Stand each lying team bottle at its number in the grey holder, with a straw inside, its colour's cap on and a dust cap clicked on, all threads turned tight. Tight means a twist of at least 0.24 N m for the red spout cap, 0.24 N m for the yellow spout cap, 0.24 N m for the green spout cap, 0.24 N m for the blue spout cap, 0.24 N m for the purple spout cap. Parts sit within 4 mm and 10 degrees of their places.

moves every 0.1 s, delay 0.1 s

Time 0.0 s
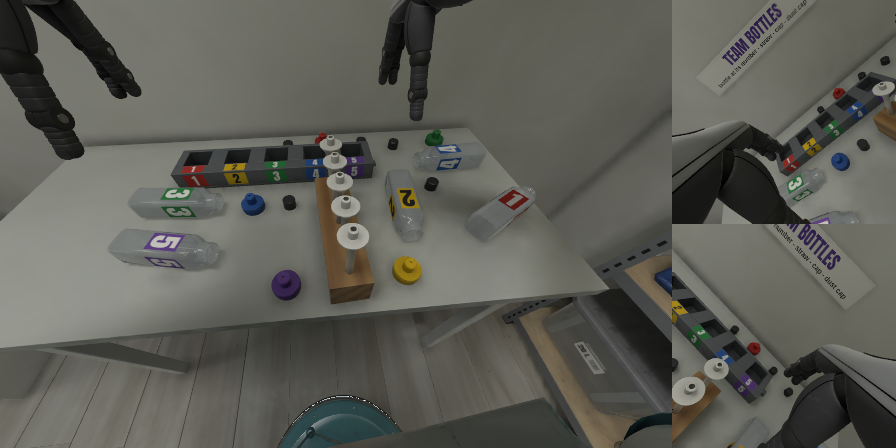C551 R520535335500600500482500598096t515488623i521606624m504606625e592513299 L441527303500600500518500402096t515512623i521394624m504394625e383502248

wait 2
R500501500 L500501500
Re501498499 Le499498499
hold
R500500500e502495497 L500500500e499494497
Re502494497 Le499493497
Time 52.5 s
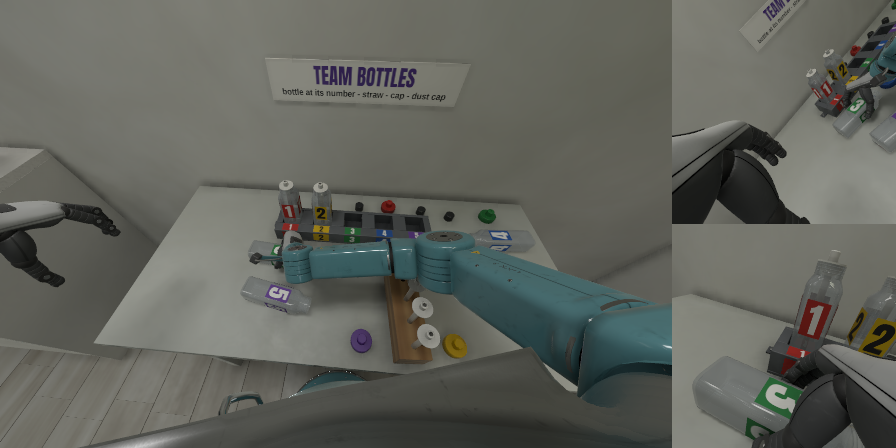C551 R456649336454588508516500599056t516509625i521582626m504579626e545589298 L390584298500600501474501403085t515503624i521403625m504403625e364542206

Rt499499500i500495500m500499500
Ri500495500
R500499500i500499500m500499500
R500491500t501511499i500496499m500495499e501493505
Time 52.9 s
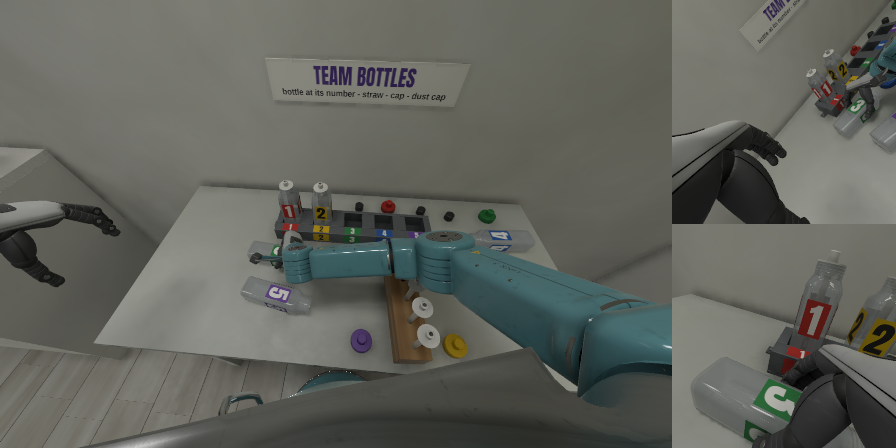C551 R456649336454588508516500599054t515507625i521576626m504577626e545589298 L390584298500600501474501403085t515503624i521403625m504403625e364542206

R500479501t502521498i500490498m500493498
R502465502501498498500t502526496i500486497m500491497
R504459502502497497500i500486497
R504471501t501526496i500484497m500489497
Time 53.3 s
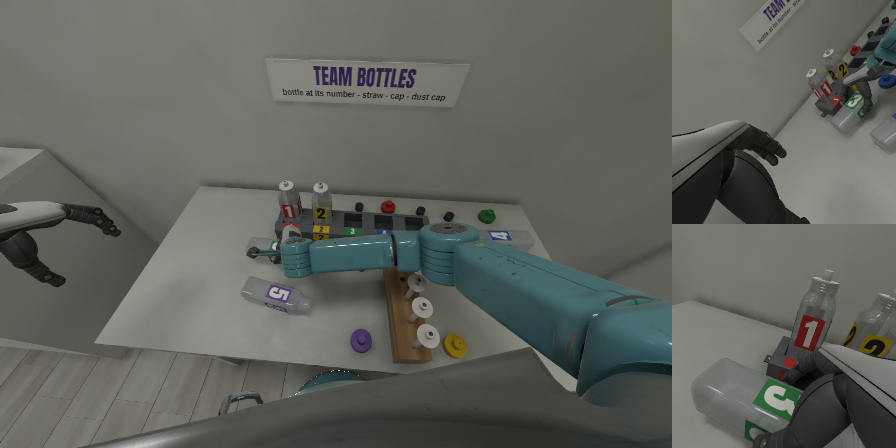C551 R457638337455589508514498599050t516511624i521576625m504576625e547584303 L390585298500600501474501403085t515503624i521403625m504403625e364542206

R502490500500499499500
hold
hold
R505483503504495495500e504486510
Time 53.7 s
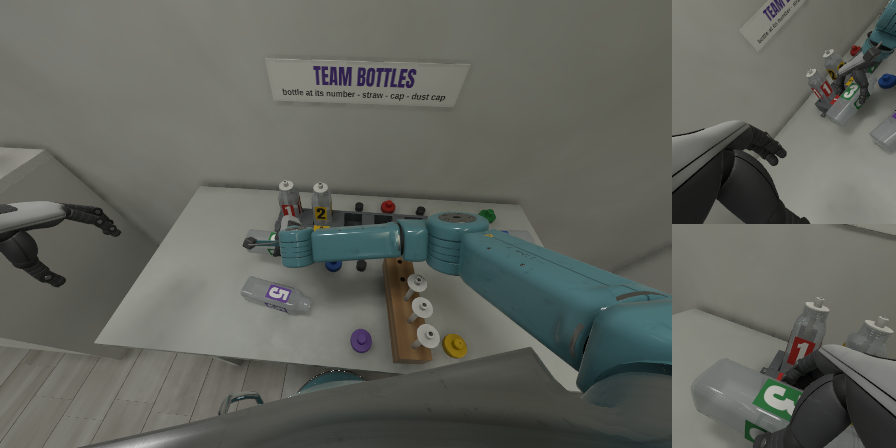C551 R458634337456590508513497599050t515510624i521576625m504576625e548583303 L390585298500600500474501403085t515503624i521403625m504403625e364542206

R510466506508490490500e509475517
R514464508509489488500e511472517
R514469507508489487500
R515472507508489487500
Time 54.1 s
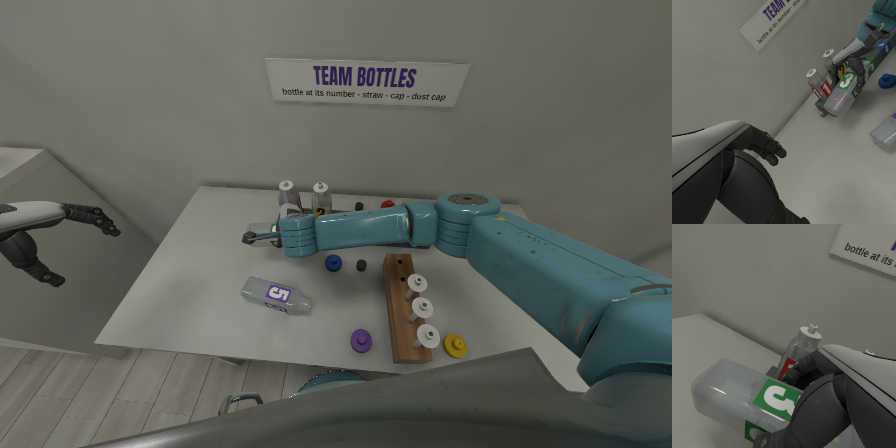C551 R462623339466593512501487599050t515510624i521576625m504576625e551574309 L390584298500600500474501403085t515503624i521403625m504403625e364542206

R516473508509488488500
R518475509509488488500
R519476509509489488500
R519476509509489488500e515473507
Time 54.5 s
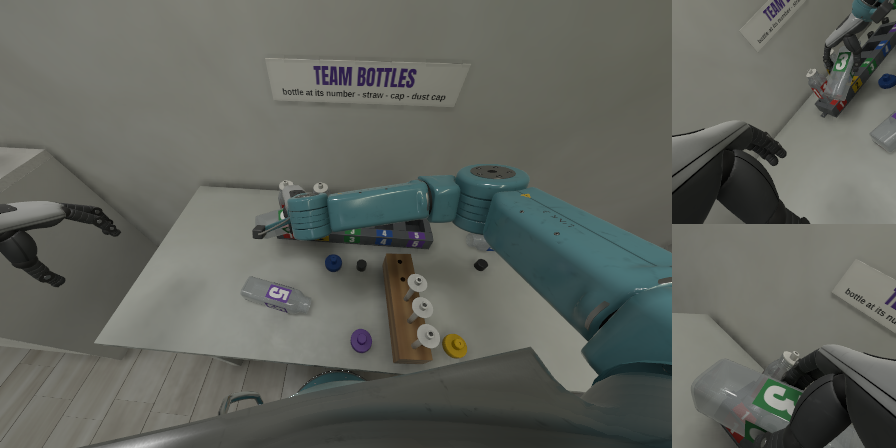C551 R470610344482596521478475594050t515510624i521576625m504576625e559562314 L390584298500600501474501403085t515503624i521403625m504403625e364542206

R519476509509489487500
R519476509509489487500
R519477509509489488500
R520478510509489488500
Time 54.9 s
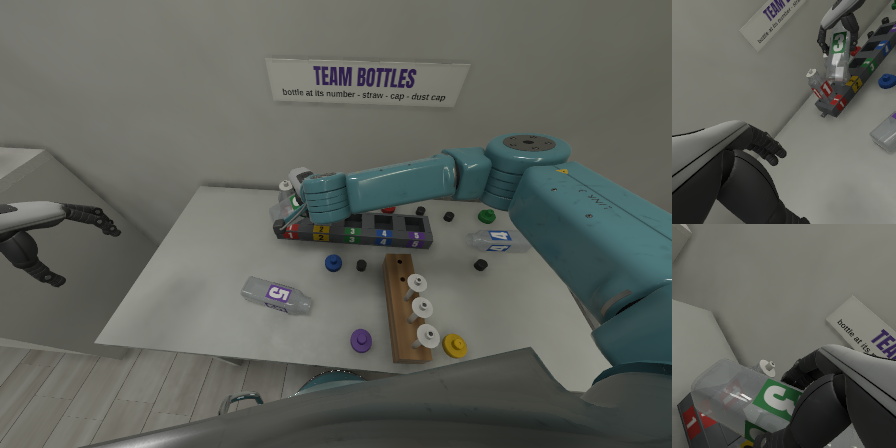C551 R478601347494595531460469586050t515510624i521576625m504576625e564554316 L390585298500600501474501403085t515503624i521403625m504403625e364542206

R520478510509489488500
R520478510509489488500e520477498
R521478510509489488500e521476497
R521479510509489488500e523478495
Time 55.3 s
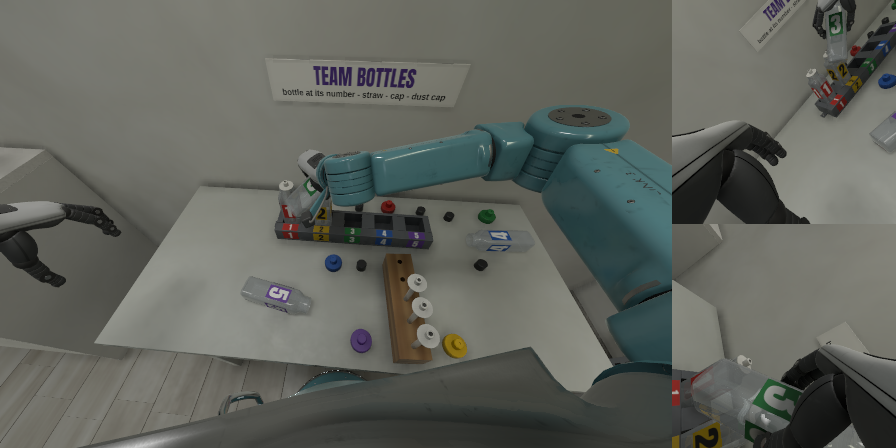C551 R488590353505589546438467571050t515510624i521576625m504576625e575542315 L390585298500600501474501403085t515503624i521403625m504403625e364542206

R521480510509489488500e523480493
R522480511510489488500e522481492
R523484511509489488500e523486491
R523493512508489489500e522492490
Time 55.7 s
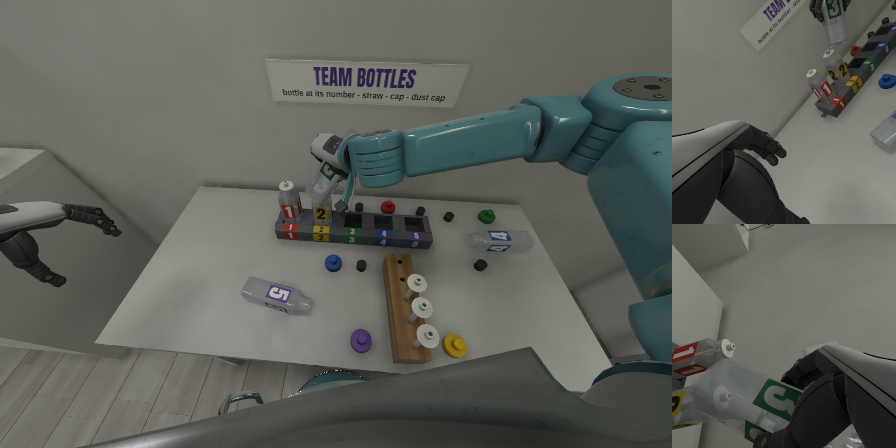C551 R498581358512579560422470555050t515510624i521576625m504576625e585534312 L390584298500600500474501403085t515503624i521403625m504403625e364542206

R522501511508490490500e521496490
R519514509509490490500t502526496i499484497m501490498e517504492
R515525507509489489500
R511531505509489488500
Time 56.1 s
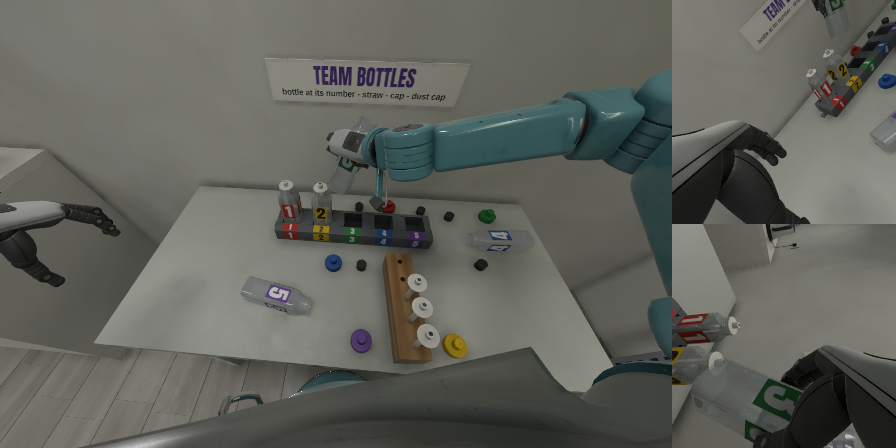C551 R507583363513569571410478538050t516510624i521576625m504576625e592535308 L390584298500600501474501403085t515503624i521403625m504403625e364542206

R508533503510488488500
R506534502510488488500
R505537501509489489500e499518500
R504544501508490490500
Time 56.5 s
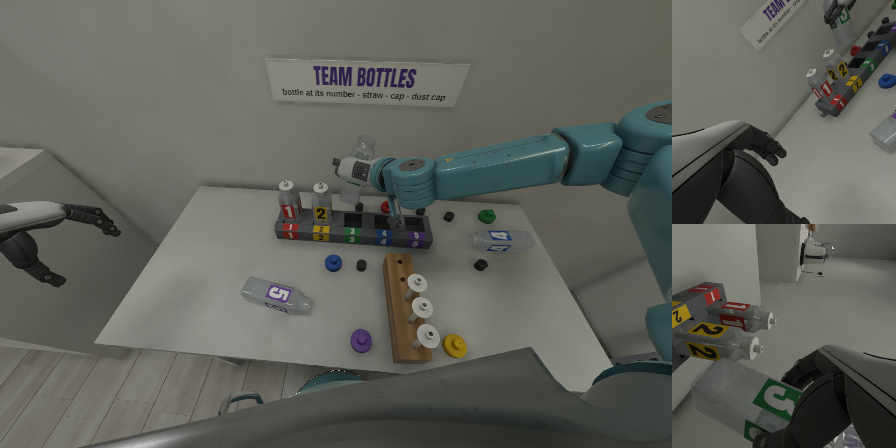C551 R510595365511557581403489521050t516510624i521576625m504576626e594542308 L390585298500600500474501403085t515503624i521403625m504403625e364542206

R503548501507491491500
R502543500504494494500
R501533499
R500518500
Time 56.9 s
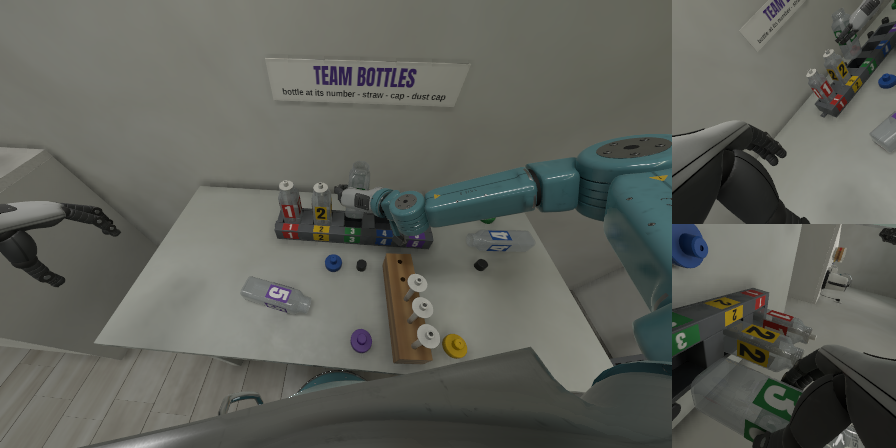C551 R511614365507548588400500508050t516510624i521576625m504576626e592552307 L390584298500600500474501403085t515503624i521403625m504403625e364542206

R499506500500500500500e497502501
Re499498501
hold
hold
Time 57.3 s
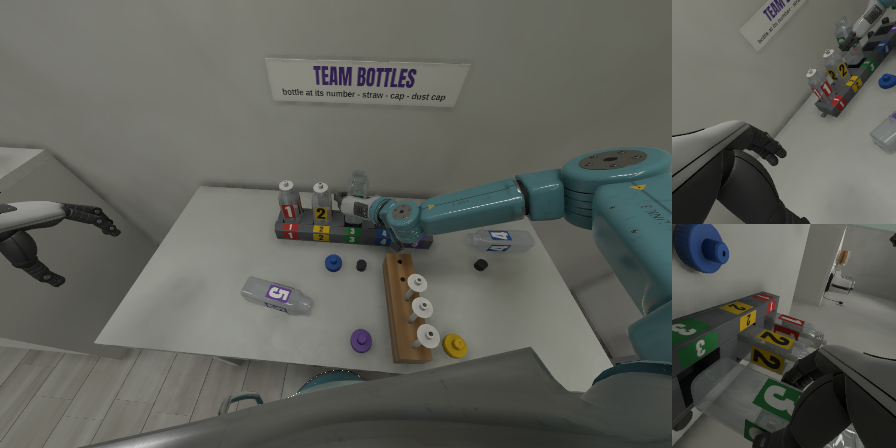C551 R511619365507547588400500508050t516510624i521576625m504576626e591555307 L390584298500600501474501403085t515503624i521403625m504403625e364542206

R499500500499500499500
R497501501498500498500
R497506501498499498500
R499511500
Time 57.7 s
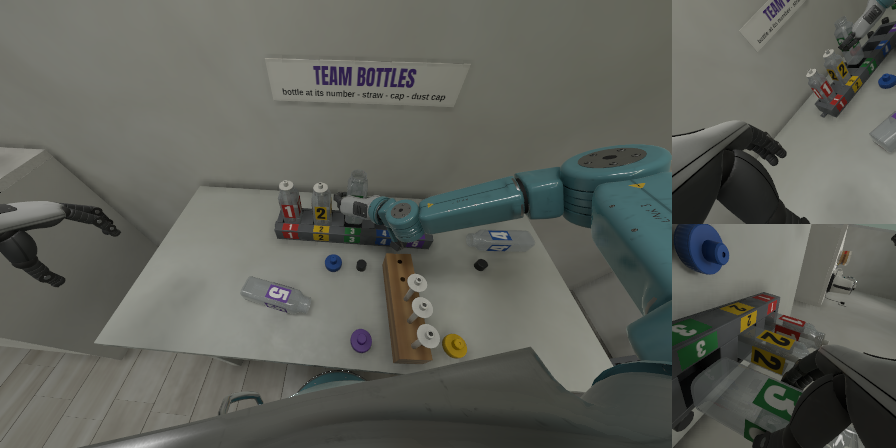C551 R510619365508549587400502508050t516510624i521576625m504576626e590555308 L390584298500600500474501403085t515503624i521403625m504403625e364542206

R500516500
R500518500
R500520500e494512500
R500521500
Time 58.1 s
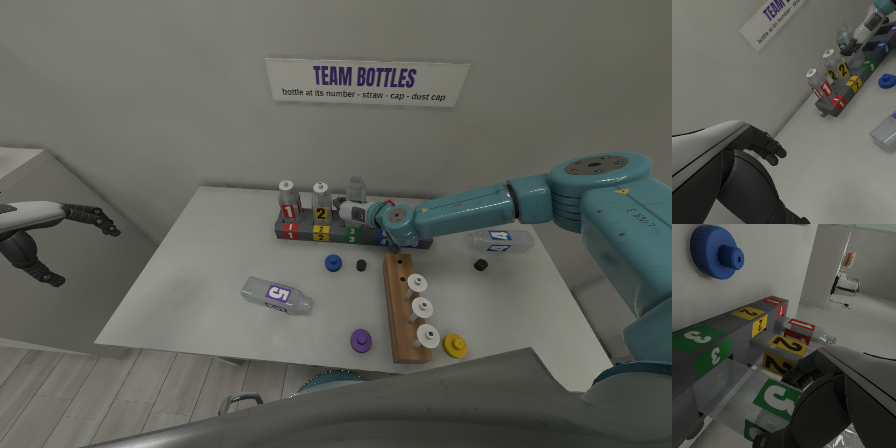C551 R510626365507549587400503507050t516510624i521576625m504576626e588560308 L390584298500600500474501403085t515503624i521403625m504403625e364542206

R500517500
R500511499
R500505500
hold
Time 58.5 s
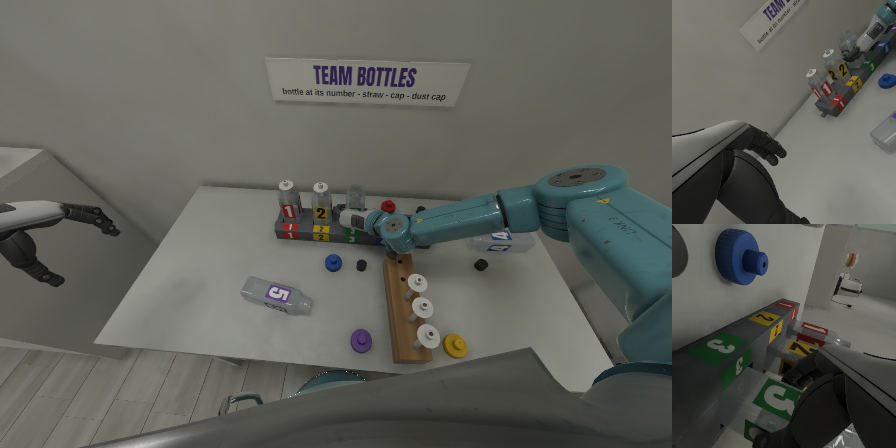C551 R510632365507549587400503507050t516510624i521576625m504576626e587563307 L390584298500600501474501403085t515503624i521403625m504403625e364542206

hold
Rt501520498i499488498m500492498
R500498500t500507500i500496500m500497500
Rt500499500i500501500m500501500
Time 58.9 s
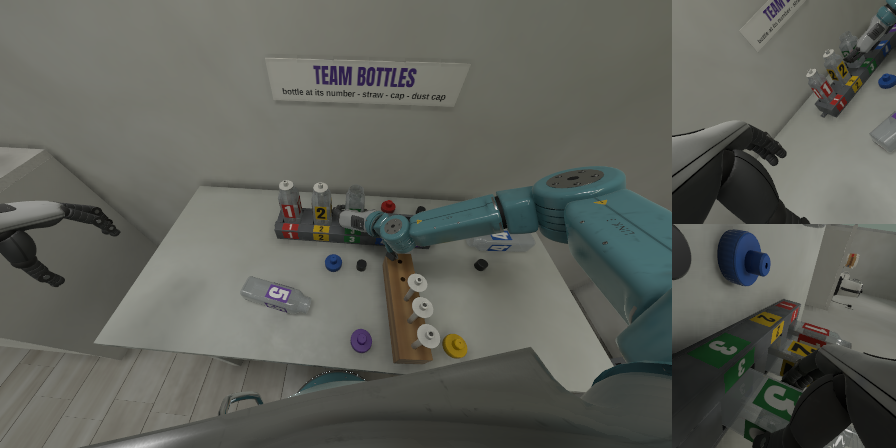C551 R510632365507549587400503507051t516510625i521576625m504576626e587563307 L390584298500600501474501403085t515503624i521403625m504403625e364542206

Rt500499500i500501500m500501500
Rt500499500i500502500m500502500
R500499498t500498500i500502500m500502500
R499494490t500495500i500507500m500507500
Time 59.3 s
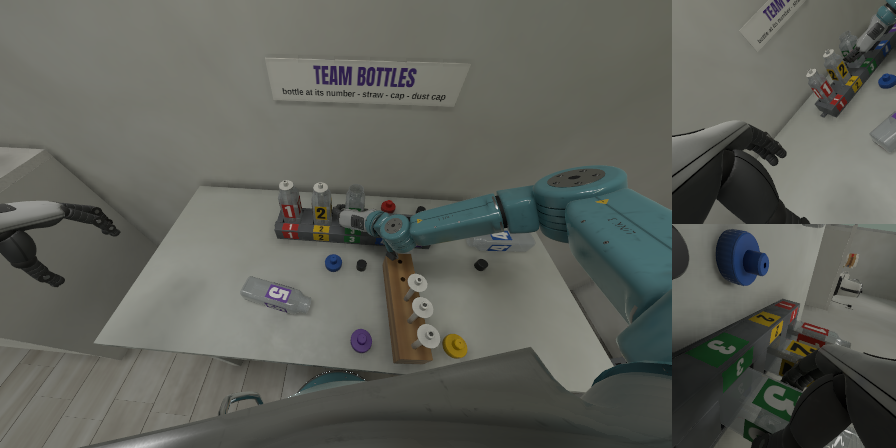C551 R510632365507549587400503507055t516508625i521578626m504578626e587563307 L390584298500600500474501403085t515503624i521403625m504403625e364542206

R499488481t499491500i500513500m500513500
R499479478i500512500m500513500
R498470477t499497500e509481501
R499462474t500501500m500503499e511477500
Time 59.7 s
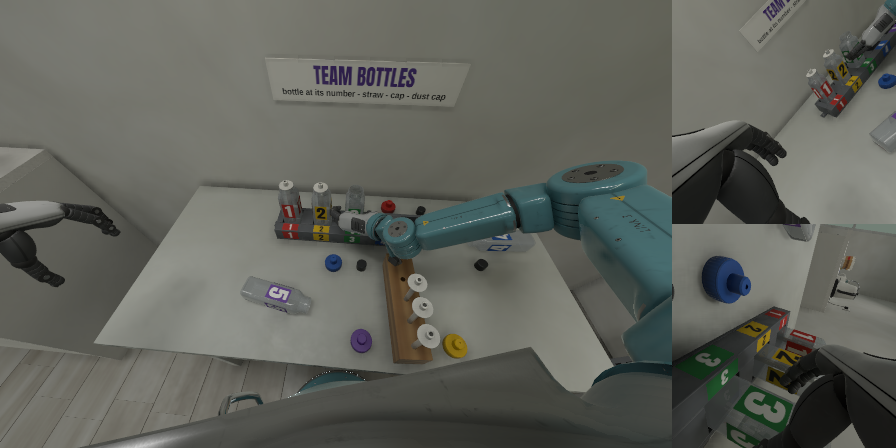C551 R509625357507549587400503507076t515499625i521591626m504591626e590560307 L390584298500600501474501403085t515503624i521403625m504403625e364542206

R501458471498500500500e514474498
R504457470493499500500e517468496
R506458469488497499500e518460494
R509462469484496499500
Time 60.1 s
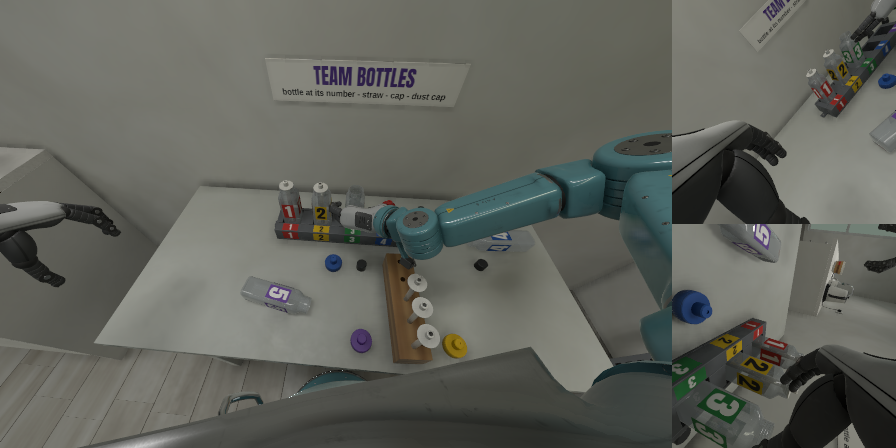C551 R511605343506557582400504505076t515501625i521592626m504592625e598544305 L390584298500600500474501403085t515503624i521403625m504403625e364542206

R512467471482495499500
R517473471481495498500
R522479470481495498500
R529488469482495498500e532487465
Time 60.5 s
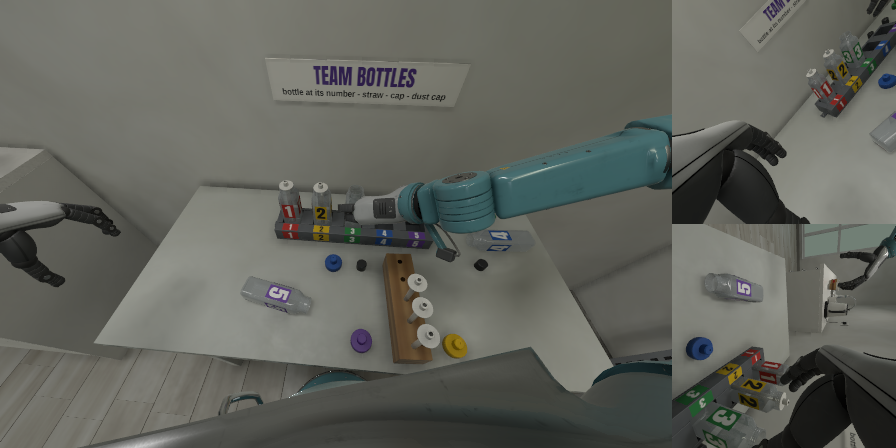C551 R518594329502576564400507496076t515501625i521592626m504592625e608528296 L390584298500600501474501403085t515503624i521403625m504403625e364542206

R534496470482495498500e535506460
R537503470482494498500e535517457
R538507469482494498500e531522457
R539510467483494498500e526523455
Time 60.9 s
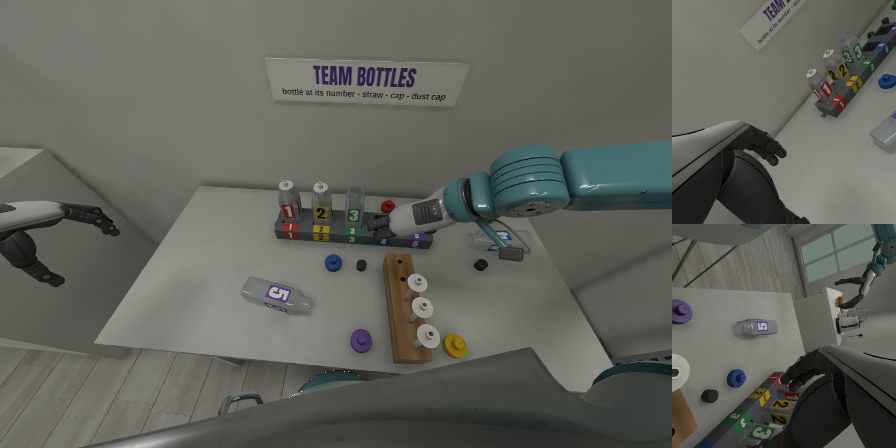C551 R533595315500590543401507485076t515501625i521592626m504592625e623534278 L390584298500600501474501403085t515503624i521403625m504403625e364542206

R538513466484493497500
R537514465485493497500
R536515465485493498500
R536517464486493498500
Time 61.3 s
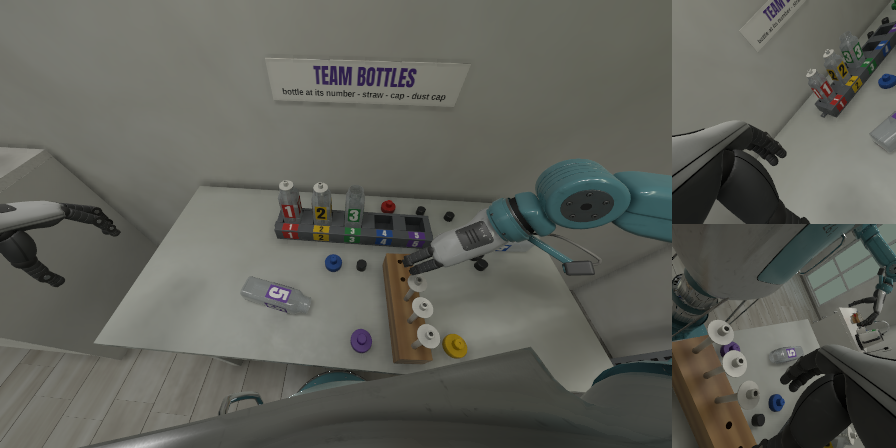C551 R549601299500598522404506473076t515501625i521592626m504592625e630543259 L390584298500600501474501403085t515503624i521403625m504403625e364542206

R535521465487493498500
R532527467489492498500
R529533469490492499500
R525539474492494499500e501495489
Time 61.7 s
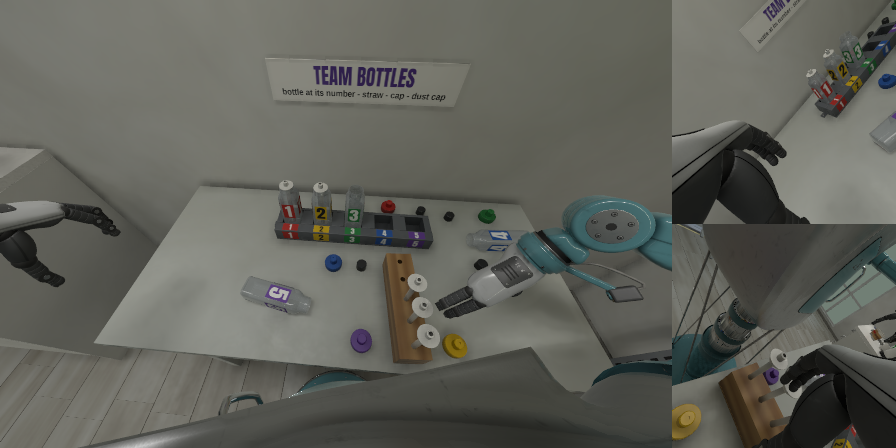C551 R562612283499600506408502461076t515501625i521592626m504592625e632547245 L390584298500600501474501403085t515503624i521403625m504403625e364542206

R520545479494496500500e501489504
R514550486e500490519
R510550491499499499500e499495529
R505543495
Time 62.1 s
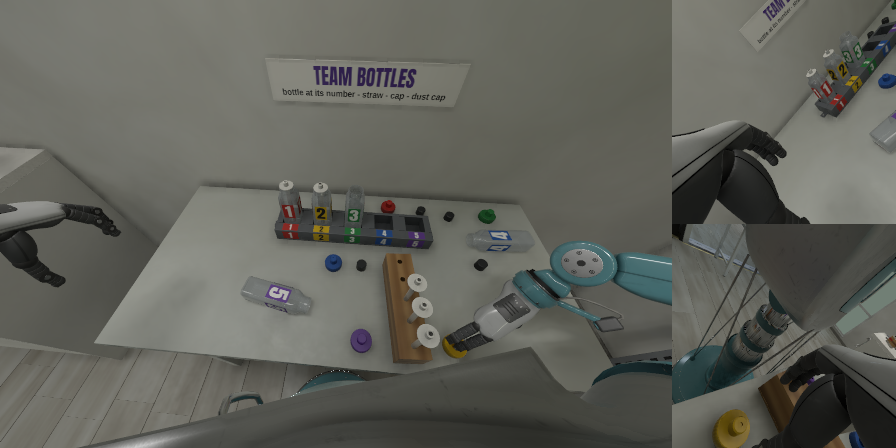C551 R569630277499600500410499457076t515501625i521592626m504592625e632544247 L390585298500600500474501403085t515503624i521403625m504403625e364542206

R502532498
R501517499
R500506500
hold
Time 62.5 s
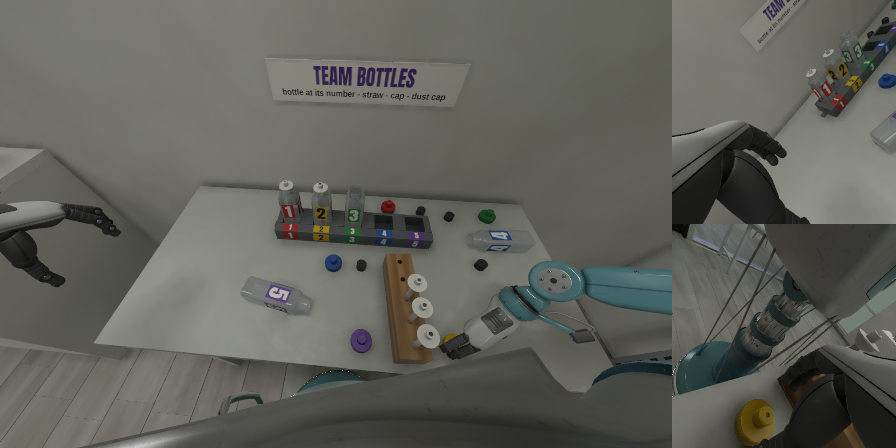C551 R570642276500600500410500457076t515501625i521592626m504592625e631545257 L390584298500600500474501403085t515503624i521403625m504403625e364542206

hold
R500513500t500502500i500498500m500497500
R500527499499500500500t500504500i500496500m500495500
R501528499t500504500m500495500
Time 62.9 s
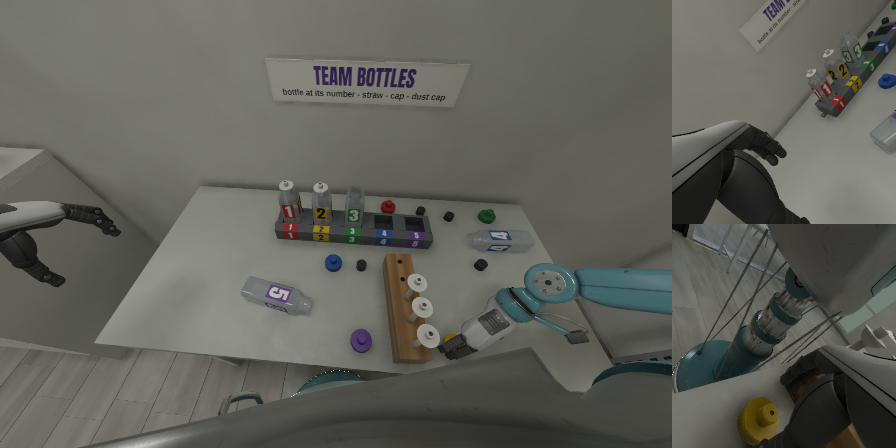C551 R570647276500600500410500457072t515502625i521590626m504590625e629547263 L390584298500600501474501403085t515503624i521403625m504403625e364542206

R501521500t500504500i500496500m500495500
R500511500t500504500i500496500m500495500
R500504499t500504500i500496500m500495500
Rt500504500i500496500m500495500
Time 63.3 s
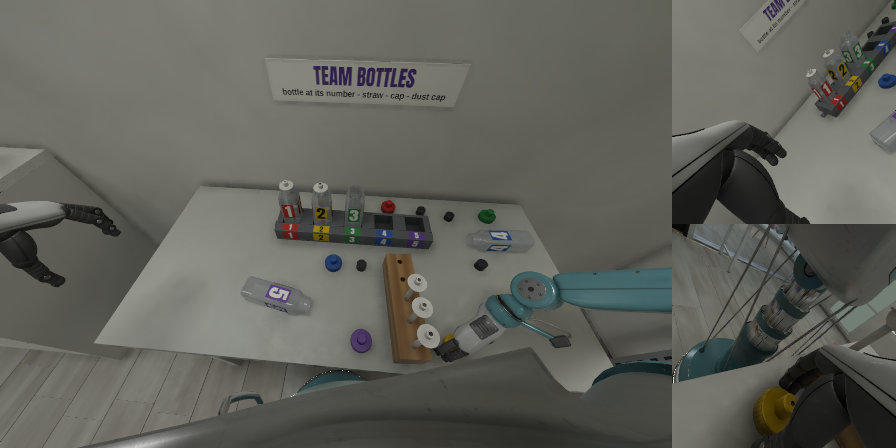C551 R570653275500600499410500457062t516507625i521585626m504584625e627549267 L390584298500600501474501403085t515503624i521403625m504403625e364542206

Rt500504500i500496500m500495500
Rt500504500i500496500m500495500
Rt500504500i500495500m500495500
Rt500504500i500495500m500495500
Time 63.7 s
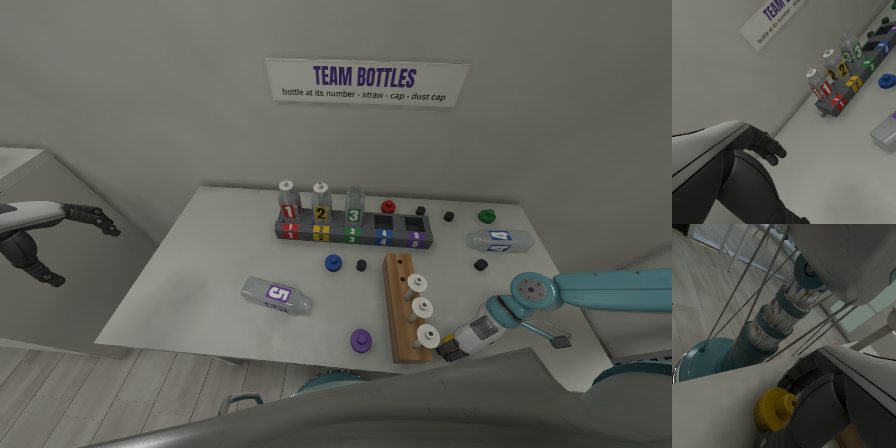C551 R570653275500600500410500457052t516512625i521580626m504577625e627549267 L390584298500600501474501403085t515503624i521403625m504403625e364542206

Rt500504500i500495500m500495500
Rt499500500i500494500m499500500
Ri500494500m500501500
R500498500i500497500
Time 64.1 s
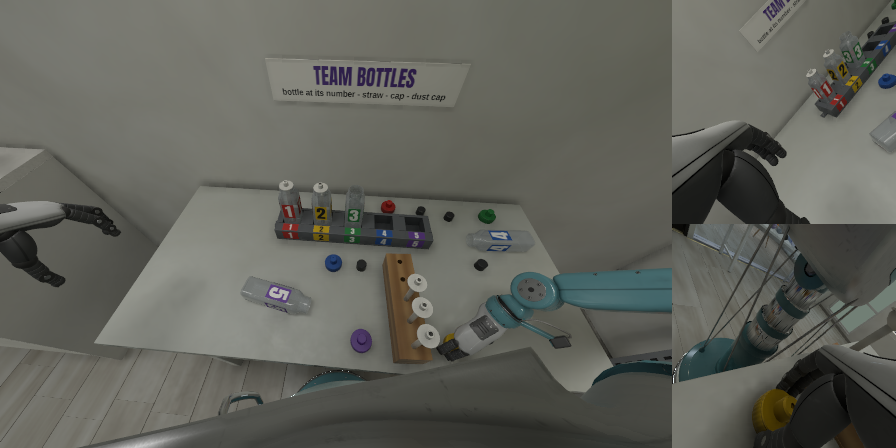C551 R570653275500600500410500457048t515512625i521574626m504576625e627549267 L390584298500600501474501403085t515503624i521403625m504403625e364542206

R500491500t501511499i500495499m500496499
R500481501t502522496i500489497m500492498
R499467502500499500500t503529494i500484496m500490498
R499460503
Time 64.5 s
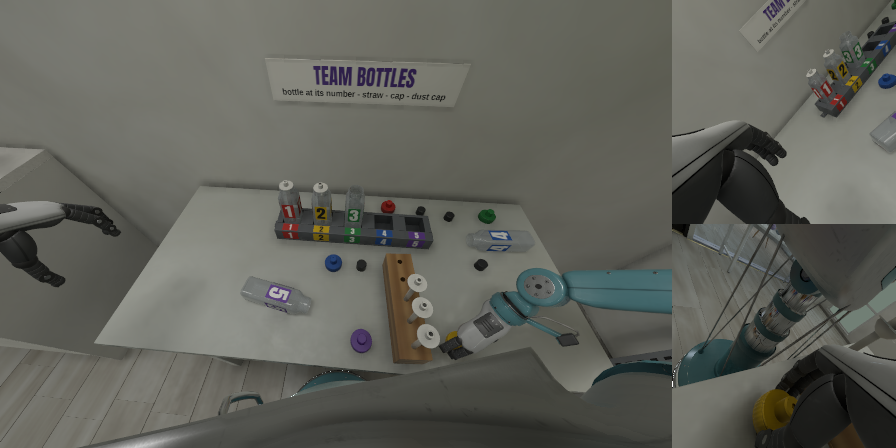C551 R570645276500600500410500456044t516515624i521573625m504575625e630546261 L390584298500600500474501403085t515503624i521403625m504403625e364542206

R500473502t502527494i499482495m500489497
R500490500
Rt501527494
hold
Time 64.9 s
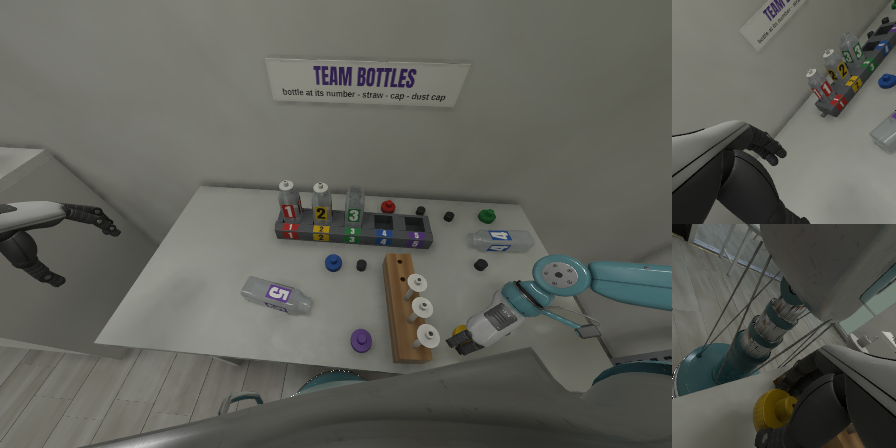C551 R570638276500600500410500456043t516515624i521573625m503574625e631544255 L390584298500600500474501403085t515503624i521403625m504403625e364542206

R500497501
R498479506500498501500
R496459513501496501500
R495453521501495500500
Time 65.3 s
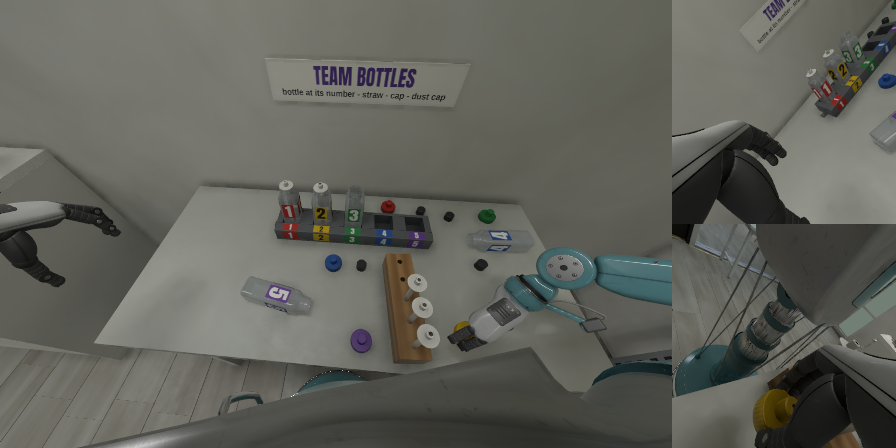C551 R569629279499600500411499453043t516515624i521573625m503574625e632542252 L390584298500600500474501403085t515503624i521403625m504403625e364542206

R493456529500495500500
R490463537499495500500
R488470543500495500500
R487474547500494500500
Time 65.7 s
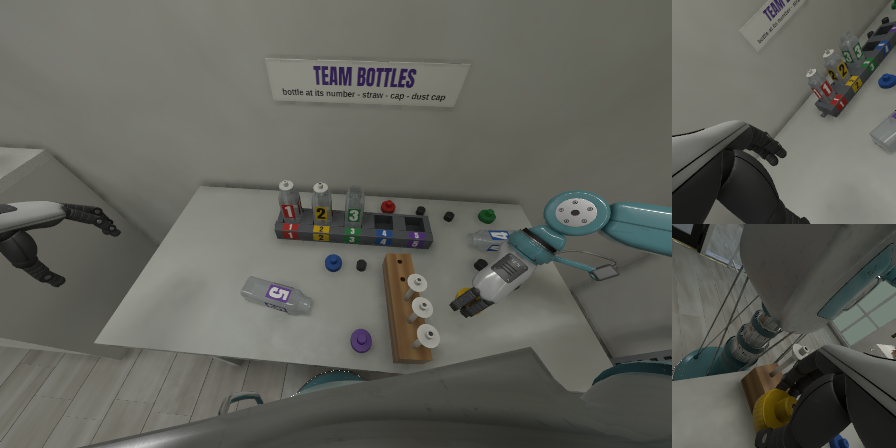C551 R565613294499600500415499447043t516515624i521573625m503574625e630542261 L390584298500600500474501403085t515503624i521403625m504403625e364542206

R487477546500495500500
R488482539500496500500
R491487529500497500500
R496493516
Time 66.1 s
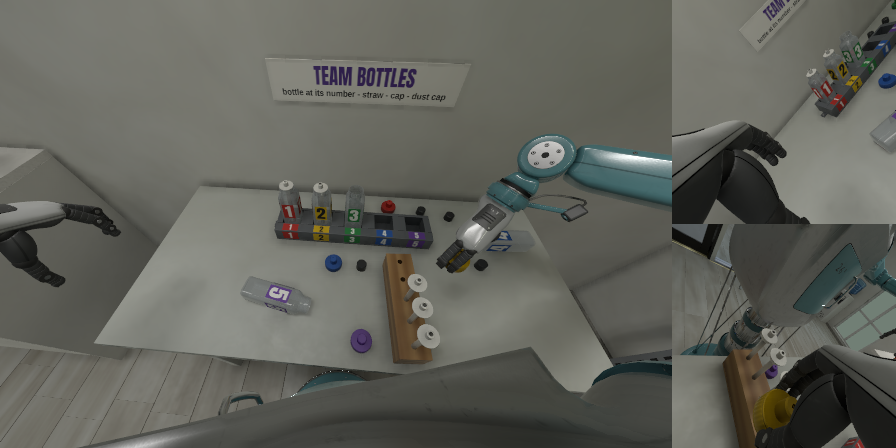C551 R560604310499600500419499441043t516515624i521573625m503574625e624542277 L390584298500600500474501403085t515503624i521403625m504403625e364542206

R499497505
hold
hold
B500500501
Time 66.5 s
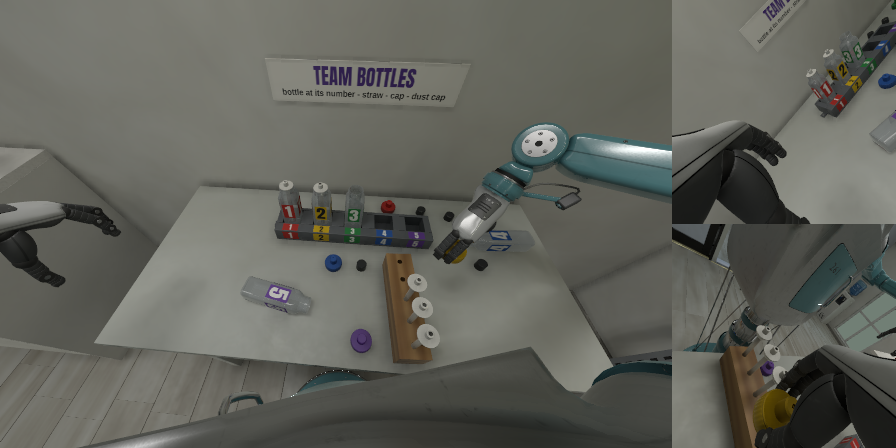C551 R560604312499600500419499441043t516515624i521573625m503574625e623542278 L390584298500600501474501403085t515503624i521403625m504403625e364542206

B506505509
B517515523
B528525538
B536533549
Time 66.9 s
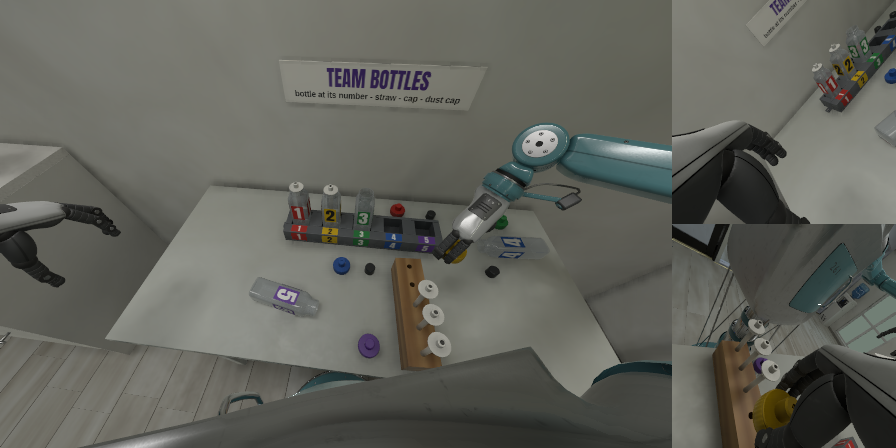C551 R559604312499600500419499441043t516515624i521573625m503574625e623542278 L390584298500600501474501403085t515503624i521403625m504403625e363542206

B540536554
B539535552
B534530546
B525523535
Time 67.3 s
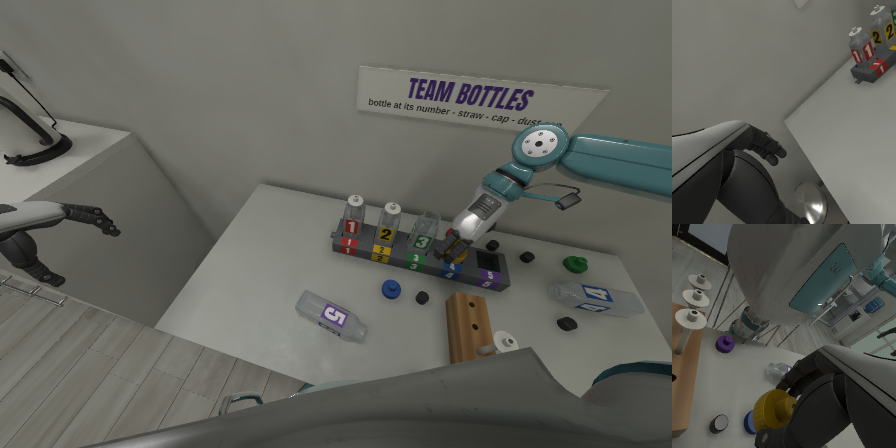C552 R560604312499600500419499441043t516515624i521573625m503574625e624542277 L390585298501600500474501403085t515503624i521403625m504403625e364542205

B514513520
R502500498
hold
Rt500528494i499483496m501490497
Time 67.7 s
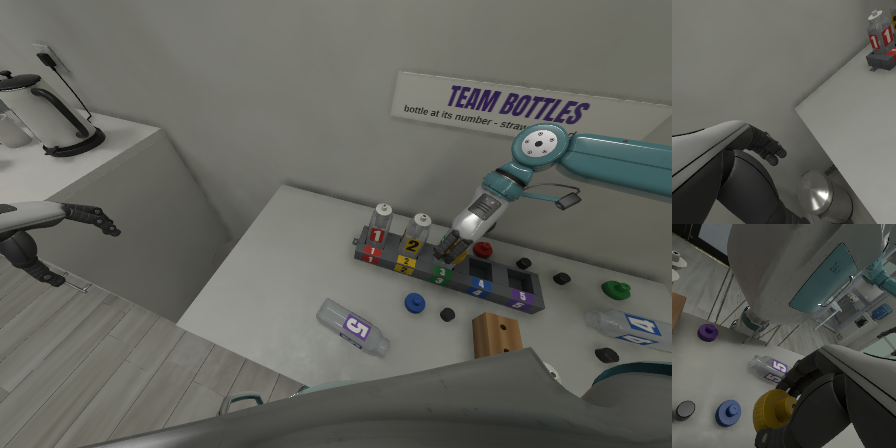C551 R559604312499600500419499441043t516515624i521573625m503574625e623542278 L390584298500600501474501403085t515503624i521403625m504403625e364542206

hold
hold
hold
hold
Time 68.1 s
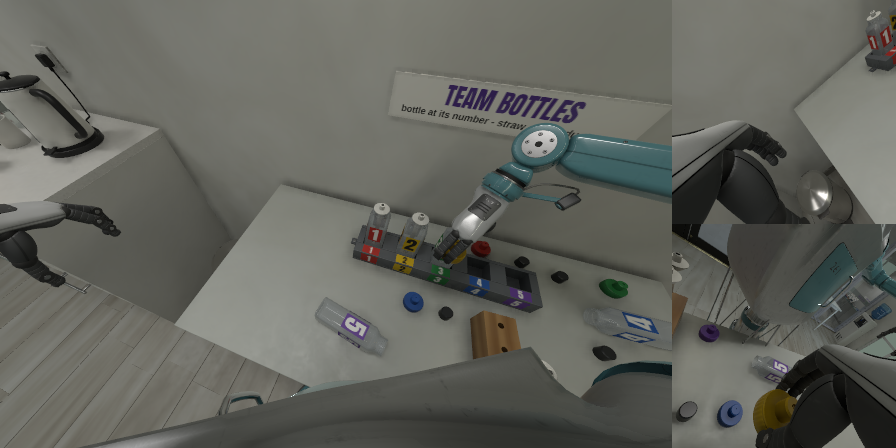C551 R560604312499600500419499441043t515515624i521573625m504574625e623542278 L390585298500600500474501403085t515503624i521403625m504403625e364542206

R496491513
R491482528501499500500
R486478540501497500500
R485481545501496500500
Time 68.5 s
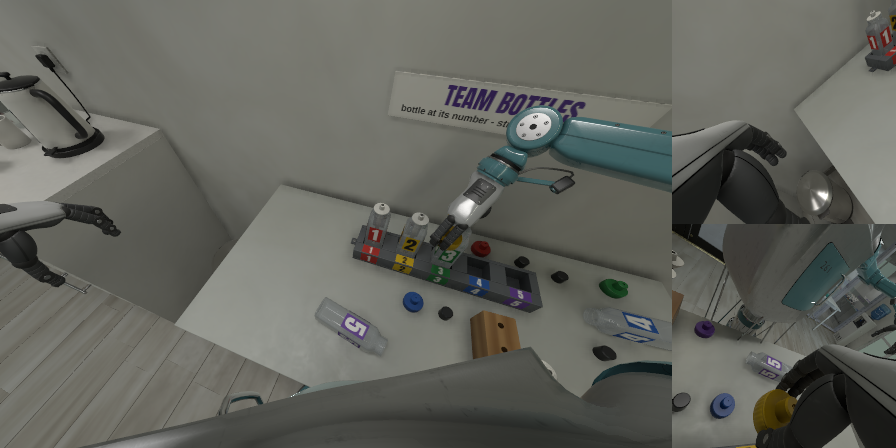C551 R557599320499600501420500440043t515515624i521573625m504574625e621541282 L390584298500600501474501403085t515503624i521403625m504403625e364542206

R485489545500495499500
R486500539500495499500e467498535
R490512526
R496517513500499500500
